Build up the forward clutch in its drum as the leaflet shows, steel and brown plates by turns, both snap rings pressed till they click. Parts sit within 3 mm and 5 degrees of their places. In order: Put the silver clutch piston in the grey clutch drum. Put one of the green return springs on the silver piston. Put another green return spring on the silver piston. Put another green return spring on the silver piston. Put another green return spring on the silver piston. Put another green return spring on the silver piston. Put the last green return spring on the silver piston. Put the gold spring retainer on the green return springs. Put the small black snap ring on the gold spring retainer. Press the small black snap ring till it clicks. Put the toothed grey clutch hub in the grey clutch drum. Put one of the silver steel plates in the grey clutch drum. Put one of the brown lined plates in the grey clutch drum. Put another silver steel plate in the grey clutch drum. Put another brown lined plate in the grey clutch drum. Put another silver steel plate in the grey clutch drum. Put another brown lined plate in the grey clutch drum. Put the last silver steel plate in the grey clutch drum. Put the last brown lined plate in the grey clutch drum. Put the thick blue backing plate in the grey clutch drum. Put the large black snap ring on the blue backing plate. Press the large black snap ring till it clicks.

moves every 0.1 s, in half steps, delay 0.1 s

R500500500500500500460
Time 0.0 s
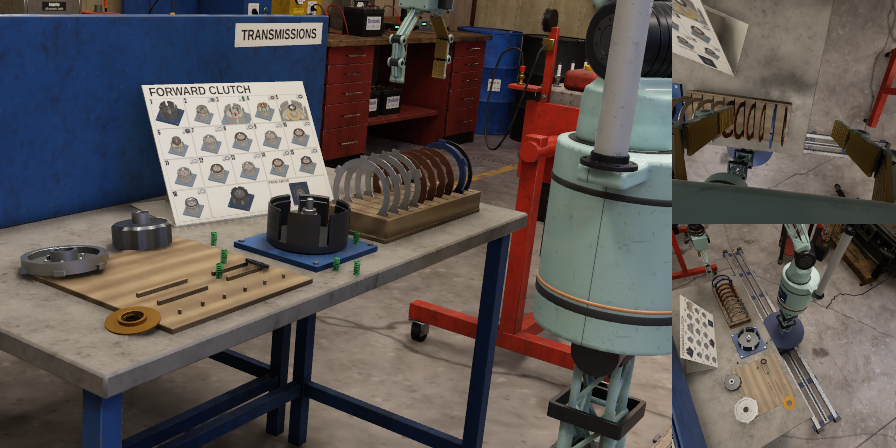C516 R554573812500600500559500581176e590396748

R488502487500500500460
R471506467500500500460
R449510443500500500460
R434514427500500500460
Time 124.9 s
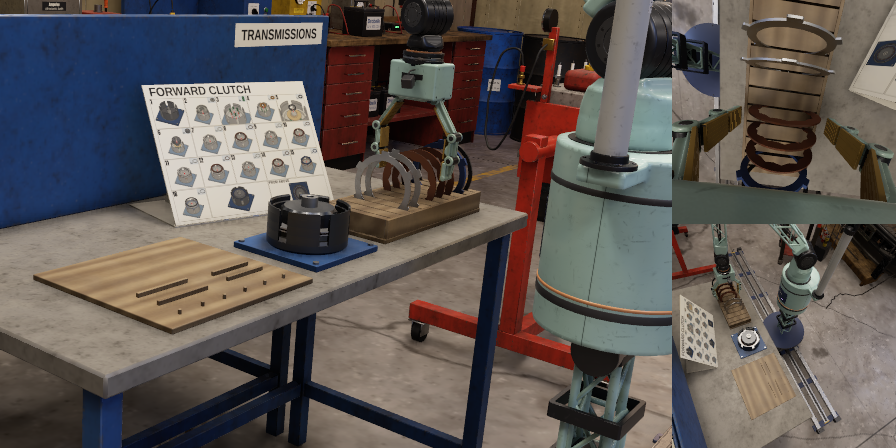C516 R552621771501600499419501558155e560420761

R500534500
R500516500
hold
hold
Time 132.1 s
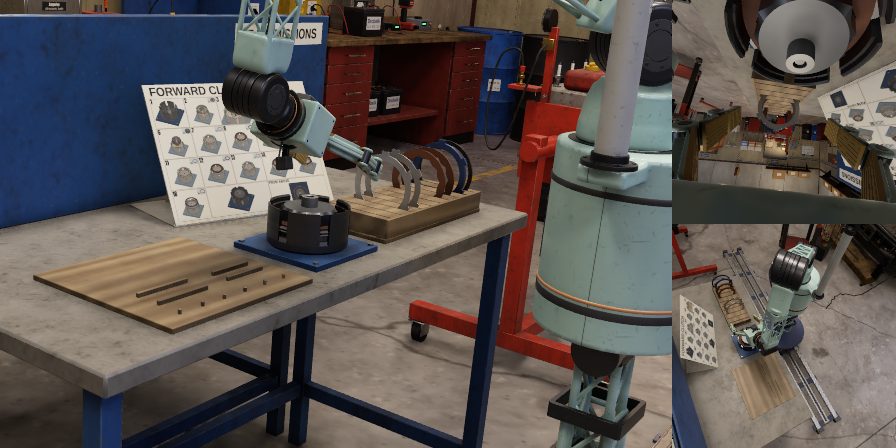C516 R512603714542557570415498553156e499443655

R527484537465504520500
R528486539465504520500
R530484540467504522500
R528486541467502522500
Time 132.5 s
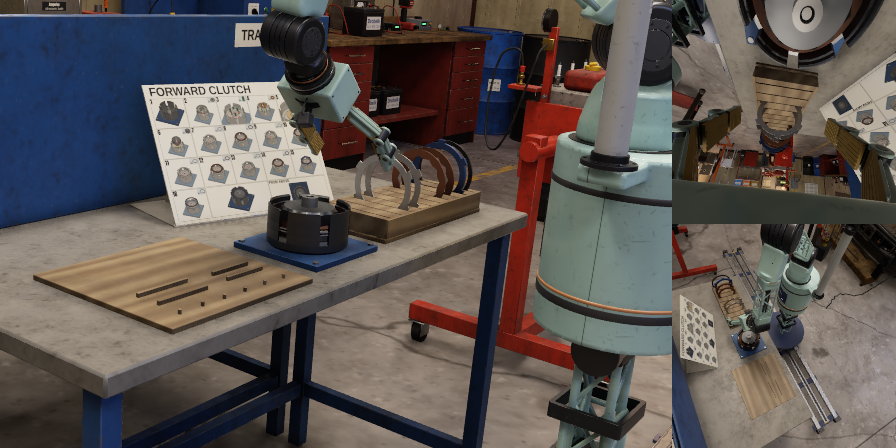C516 R517601721535575556416498555156e515422673

R530486540467502519500
R530488540467502519500
R528488539468502521500
R528490539470502520500
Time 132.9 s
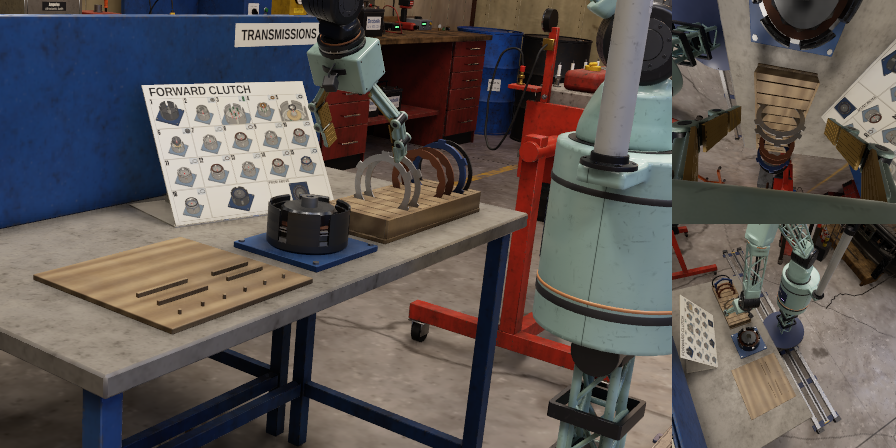C516 R524598729523591536417498556156e533407693

R527492537471504519500
R522494533475504516500
R521494529478502514500
R518496524481500511500
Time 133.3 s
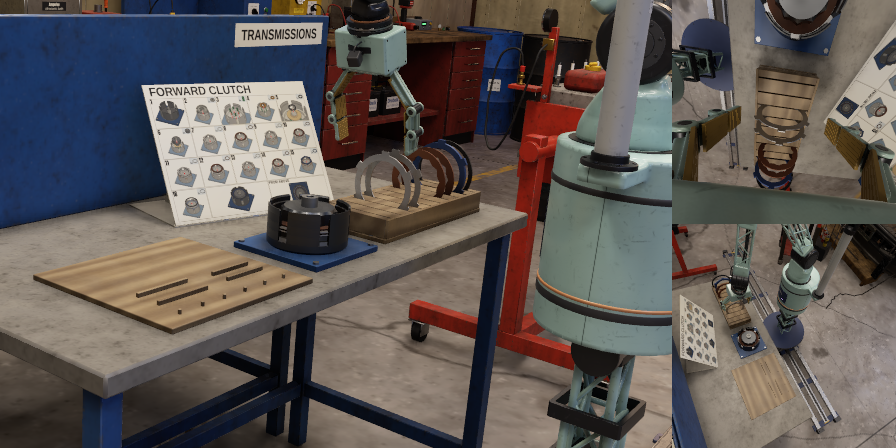C516 R529597736511598518418499557156e547400709

R518496524483502510500
R517498523484502509500
R517500523487500509500
R517502523489500508500
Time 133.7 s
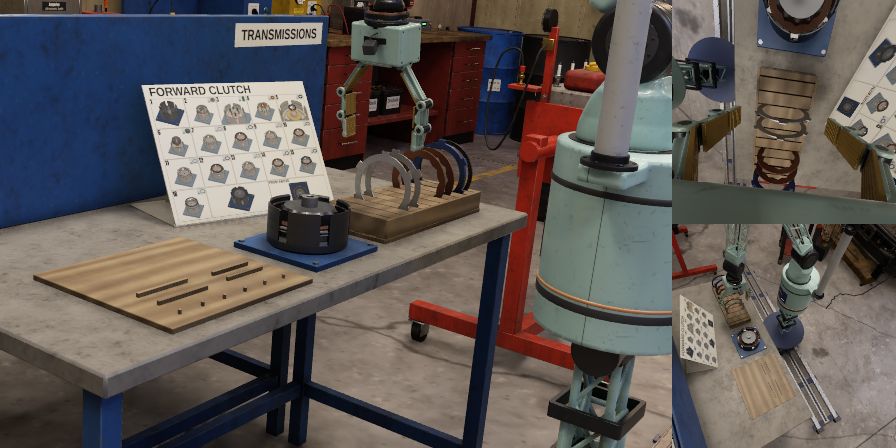C516 R532596741504600506419500558156e556398719

R518502521490500507500
R514506519491500504500
R512514516494500502500
R508518514497500502500
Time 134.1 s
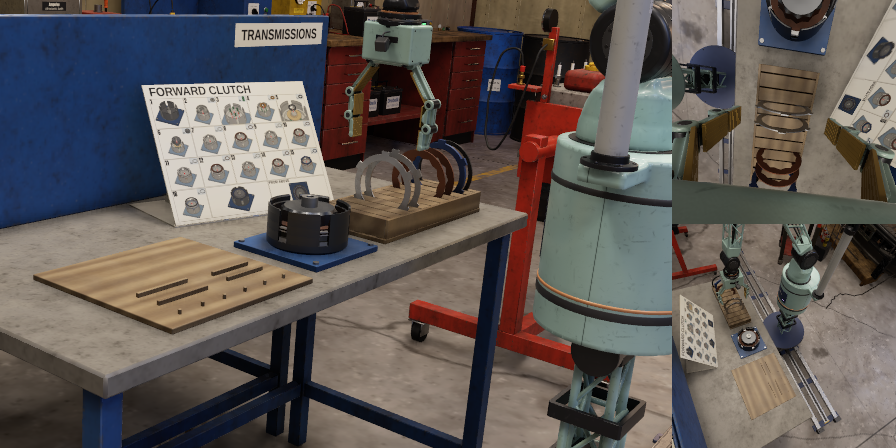C516 R535598746500600500419500558156e560399727

R505512506
hold
hold
R500500500
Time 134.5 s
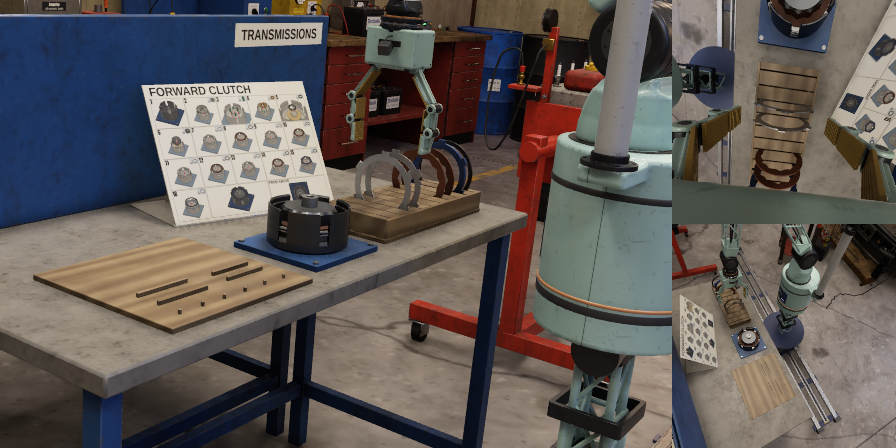C516 R536599747500600500419500558156e559400729

hold
hold
R499522498
R499544498
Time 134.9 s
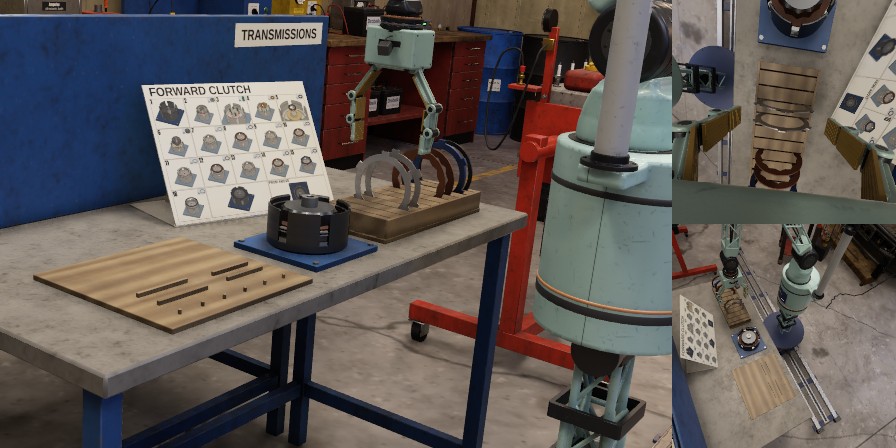C516 R536601746500600500419500558156e558401730

R497570500
R500580497502500499500
R499578498
R500566500
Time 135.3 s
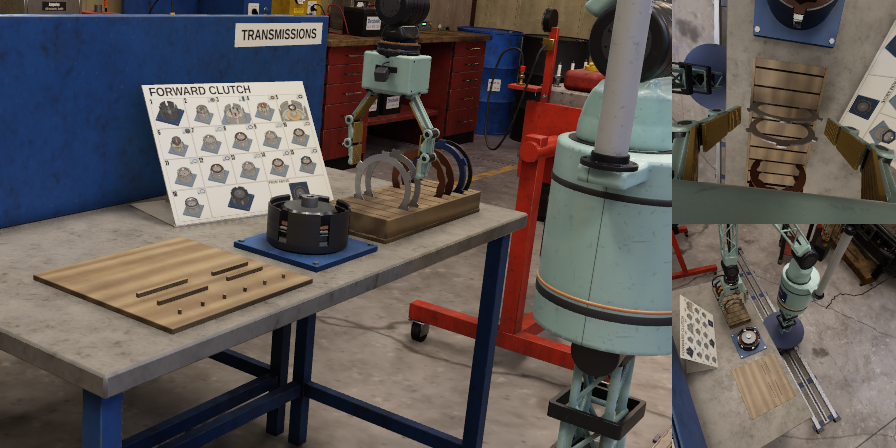C516 R536617746500600500419501558156e545415739

R503546500
R500530500
R500514500
hold
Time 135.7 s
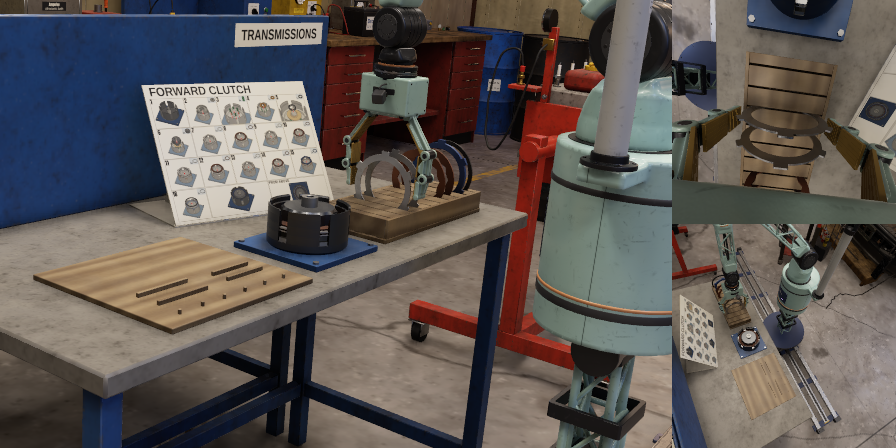C516 R536624746500600500419500558156e540421743

hold
R500500500500500500474
hold
hold
